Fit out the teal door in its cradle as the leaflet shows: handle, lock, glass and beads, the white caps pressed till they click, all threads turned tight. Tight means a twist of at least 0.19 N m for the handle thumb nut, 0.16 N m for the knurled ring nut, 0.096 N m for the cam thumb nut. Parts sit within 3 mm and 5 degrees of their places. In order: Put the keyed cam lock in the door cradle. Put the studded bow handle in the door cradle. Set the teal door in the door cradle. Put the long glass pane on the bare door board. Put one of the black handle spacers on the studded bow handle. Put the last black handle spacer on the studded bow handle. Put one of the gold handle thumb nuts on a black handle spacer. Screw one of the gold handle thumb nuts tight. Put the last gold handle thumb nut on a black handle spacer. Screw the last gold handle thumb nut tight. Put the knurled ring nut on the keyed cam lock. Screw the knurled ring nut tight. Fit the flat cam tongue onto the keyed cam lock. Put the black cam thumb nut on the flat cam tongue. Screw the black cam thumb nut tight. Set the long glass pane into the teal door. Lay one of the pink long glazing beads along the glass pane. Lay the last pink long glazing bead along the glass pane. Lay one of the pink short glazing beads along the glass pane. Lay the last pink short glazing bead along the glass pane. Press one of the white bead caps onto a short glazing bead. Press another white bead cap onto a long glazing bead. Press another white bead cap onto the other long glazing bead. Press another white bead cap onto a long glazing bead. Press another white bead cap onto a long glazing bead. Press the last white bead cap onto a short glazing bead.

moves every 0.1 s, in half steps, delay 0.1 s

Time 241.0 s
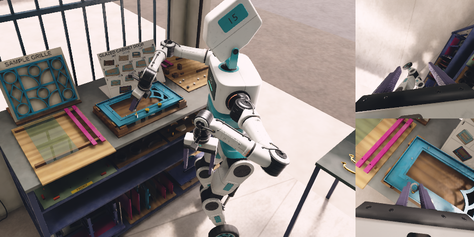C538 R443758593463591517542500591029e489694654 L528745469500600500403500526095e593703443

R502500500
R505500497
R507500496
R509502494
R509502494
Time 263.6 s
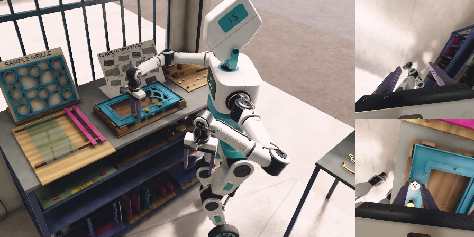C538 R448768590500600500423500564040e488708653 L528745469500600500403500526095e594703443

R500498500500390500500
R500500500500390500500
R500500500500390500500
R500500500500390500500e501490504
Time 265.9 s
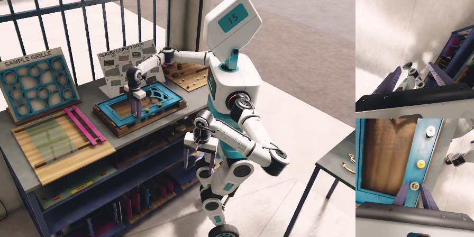C538 R448768590500600500573500432040e488705653 L528745469500600500403500526095e594703443

hold
hold
R500498500500500500488
hold
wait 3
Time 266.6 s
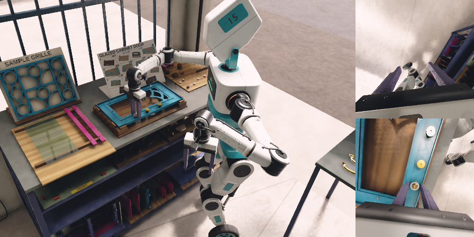C538 R448768590500600500573500432040e488705653 L528745469500600500403500526095e594703443

hold
R500500500500506500500
R500500500500546500496
R500500500500588500500
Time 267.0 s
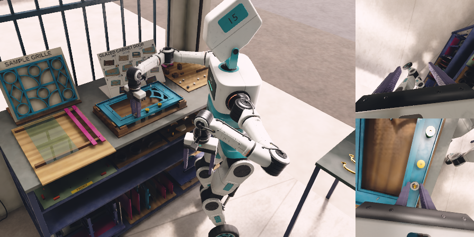C538 R448768590500600500572500430031e488705653 L528745469500600500403500526095e594703443

R500500500500606500500e500496502
R500500500500610500500
R500500500500610500500
R500500500500610502500
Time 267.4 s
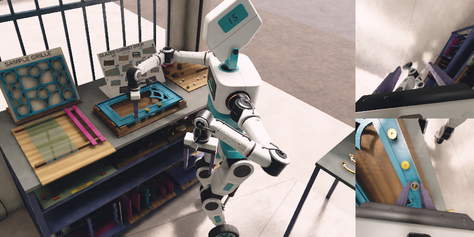C538 R448768590501600500507500400030e488705653 L528745469500600500403500526095e593703443

R500500500500610502500
R500500500500610500500e500500500
R500500500500610498500
R500500500500612500500
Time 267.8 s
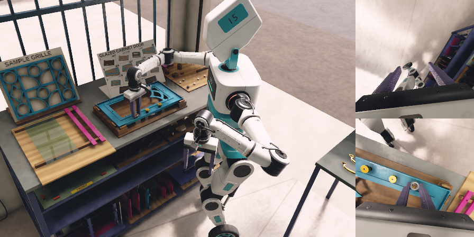C538 R448768590500600500431500428030e488706654 L528745469500600500403500526095e593703443

R500500500502612500500
R500500500502610500500e499500496
R500500500500610500500
R500500500500610500500
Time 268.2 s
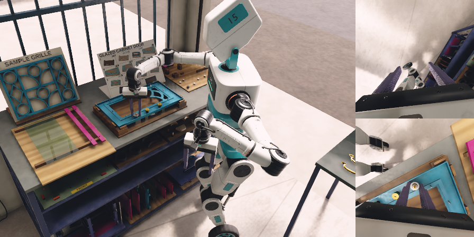C538 R448768590500600500400500503030e488707653 L528745469500600500403500526095e594703443

R500500500500610500500e500500500
R500500500500610500500
R500500500500610500500
R500500500500610500500
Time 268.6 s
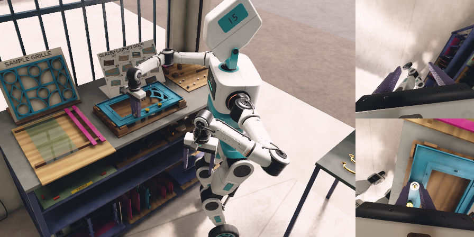C538 R448768590500600500435500576030e488708653 L528745469500600500403500526095e593703443

R500500500500610500500
R500500500500610500500e500502500
R500500500500610500500
R500500500500610500500
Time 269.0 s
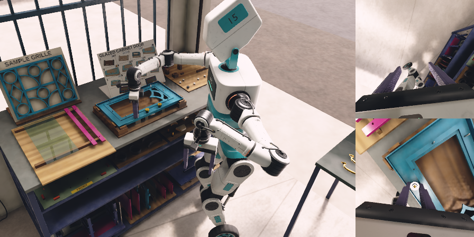C538 R448768590500600500512500599030e489709653 L528745469500600500403500526095e593703443

R500498500500612500500
R500498500500612500500e500500500
R500500500500610500500
R500500500502610500500
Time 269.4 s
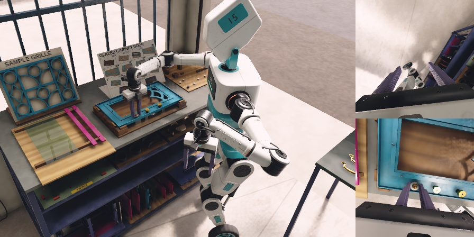C538 R448768590500600500582500557029e489710653 L528745469500600500403500526095e593703443

R500500500502610500500
R500500500500602500500e500504500
R500500500500564502500
R500500500500522500500
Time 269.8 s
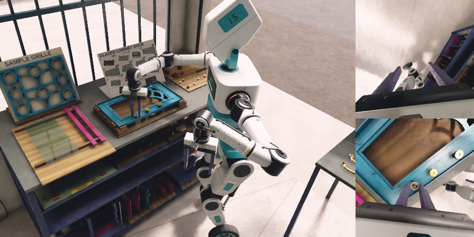C538 R448768590501600500598499481029e489712652 L528745469500600500403500526095e594703443

R500500500500504500500
hold
hold
R500500500500498500510
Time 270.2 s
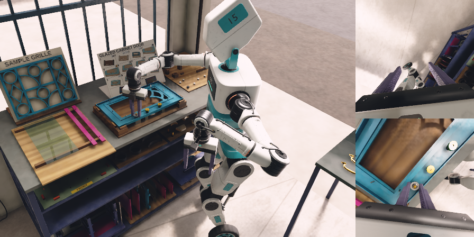C538 R448768590500600500596500470029e489712652 L528745469500600500403500526095e593703443

hold
hold
hold
hold
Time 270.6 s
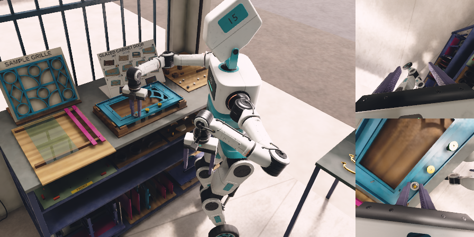C538 R448768590500600500596500471029e489712652 L528745469500600500403500526095e593703443

hold
R500500500500494500500
R500500500500456500500
R500500500500416500500
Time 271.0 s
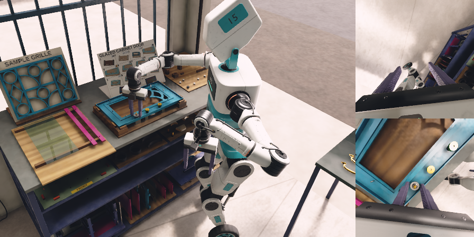C538 R448768590500600500596500473039e489712652 L528745469500600500403500526095e593703443

R500500500500398500500
R500498500500394500500e498488500
R500498500500394498500
R500500500500394498500
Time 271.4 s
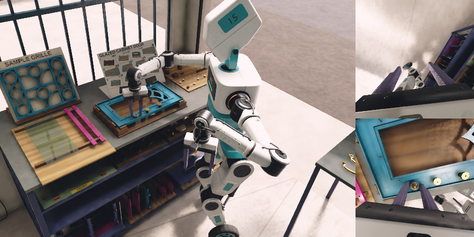C538 R448768590500600500591500542039e489710653 L528745469500600500403500526095e593703443

R500502500500394500500
R500500500498394500500e501494506
R500500500500396500500
R500500500500396500500
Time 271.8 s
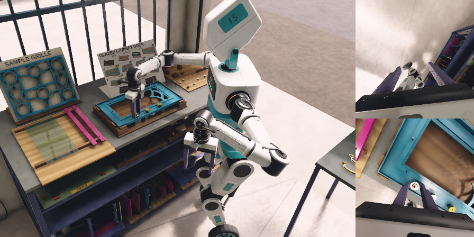C538 R448768590500600500533500594039e489709653 L528745469500600500403500526095e594703443

R500500500500394500500
R500500500500394500500e498492498
R500500500500394500500
R500498500500394500500
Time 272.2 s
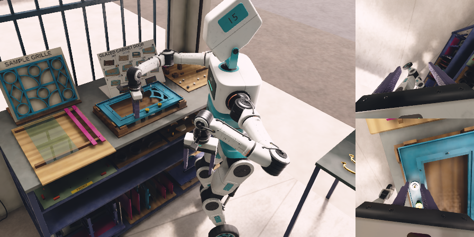C538 R448768590500600500456500590039e488708653 L528745469500600500403500526095e594703443

R500500500500394500500
R500500500500394500500e500492502
R500500500500394500500
R498500500500394500500
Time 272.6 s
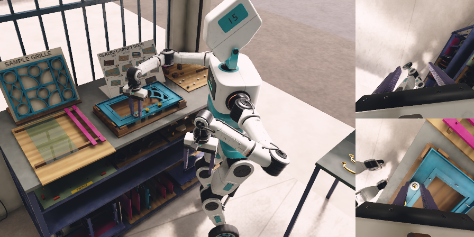C538 R448768590500600500405500531039e488707653 L528745469500600500403500526095e593703443

R500502500500396500500
R500500500500396500500e500494502
R500500500500394500500
R500498500500394500500
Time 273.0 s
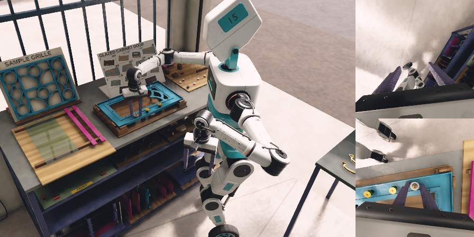C538 R448768590500600500411500454039e488707653 L528745469500600500403500526095e594703443

R500500500500394500500
R500500500500402500500e500494502
R500500500500438500500
hold
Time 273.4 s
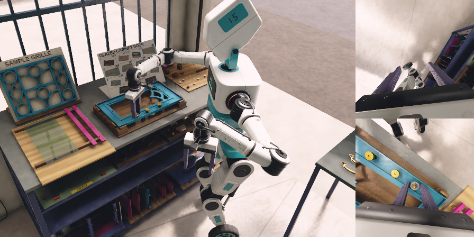C538 R448768590500600500470500405039e488706653 L528745469500600500403500526095e594703443

hold
hold
hold
R500502500500500500488
hold
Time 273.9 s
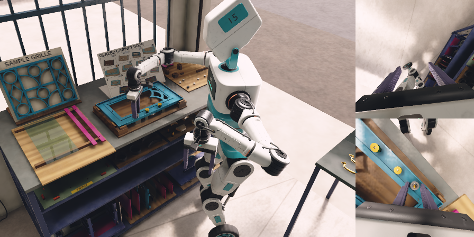C538 R448768590500600500479500402039e488706653 L528745469500600500403500526095e594703443

R500500500
hold
hold
hold
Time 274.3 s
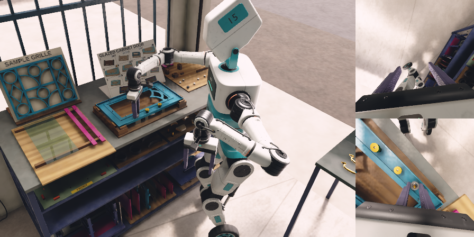C538 R448768591500600500479500402029e488706653 L528745469500600500403500526095e594703443

R500500500500506500500
R500500500500542500500
R500500500500580500500
R500500500500598500500e500502500
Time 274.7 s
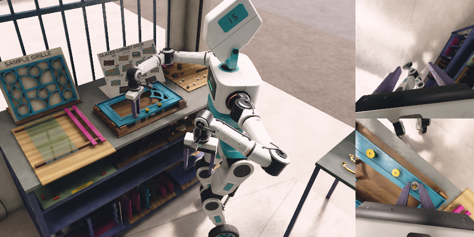C538 R448768590500600500458500409029e488706653 L528745469500600500403500526095e594703443

R500500500500600500500
R500500500500600500500
R500500500500600500500e500498502
R500500500500602500500
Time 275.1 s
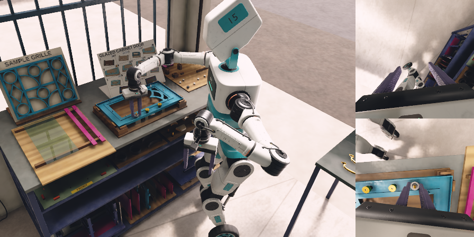C538 R448768591500600500407500462029e488707653 L528745469500600500403500526095e594703443

R500500500502602500500
R500500500502600500500
R500500500500600500500
R500500500500602500500e500502500
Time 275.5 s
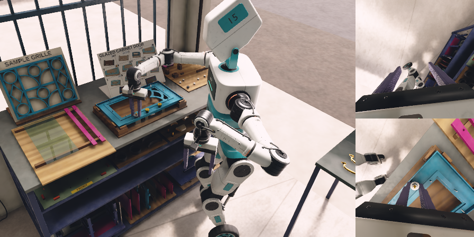C538 R448768590500600500407500536030e488707653 L528745469500600500403500526095e594703443

R500500500500602500500
R500500498500602500500
R500500500500602500495
R500500500500600500500e500500500
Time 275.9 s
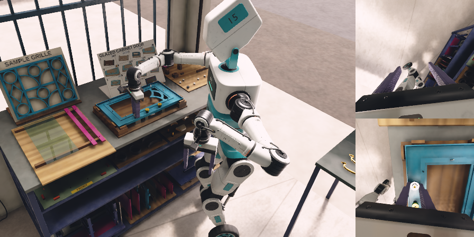C538 R448768590500600500458500591029e489708653 L528745469500600500403500526095e594703443

R500500500502600500509
R500500500502602500500
R500500500500596500500
R500500500500560500500
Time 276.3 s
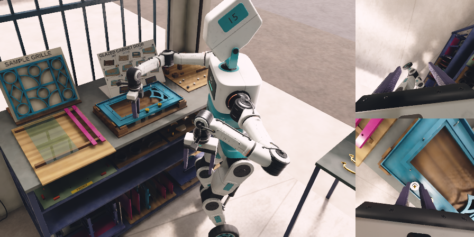C538 R448768591500600501531499595029e488709653 L528745469500600500403500526095e594702443

R500500500500522500500
hold
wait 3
R500504500500500500497
R500508500500500500487
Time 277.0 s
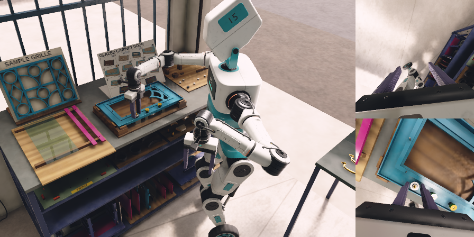C538 R448768591500600500547500588039e489710653 L528745469500600500403500526095e594702443

R500508500
hold
R500502500
R500502500500504500500
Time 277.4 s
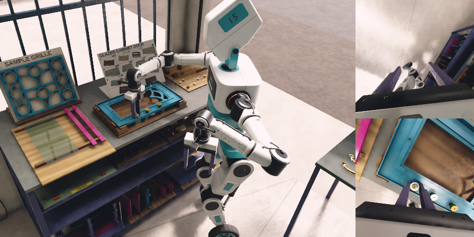C538 R448769590500600500547500588030e489710653 L528745469500600500403500526095e594702443

R500502500500526500495e501496504
R500502500500552500500
R500502500500564500500
R500502500500562500500
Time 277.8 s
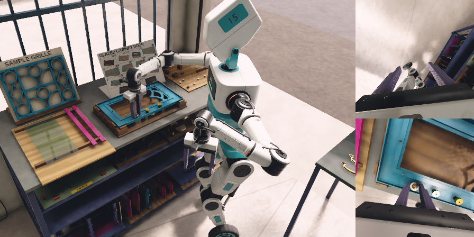C538 R448769590500600500567500574031e489710653 L528745469500600500403500526095e594703443

R500502500500540500500
hold
hold
R500500500500502500500
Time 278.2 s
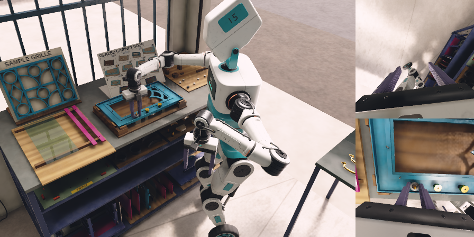C538 R448769590500600500583500556031e489711653 L528745469500600500403500526095e594703443

hold
hold
R500500500500528500500
R500500500500554500500
R500500500500540500500e500498502
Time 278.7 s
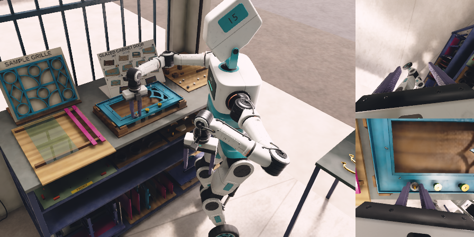C538 R448769590500600500587500549031e489711653 L528745469500600500403500526095e594703443

hold
hold
hold
R500500500500500500500
hold
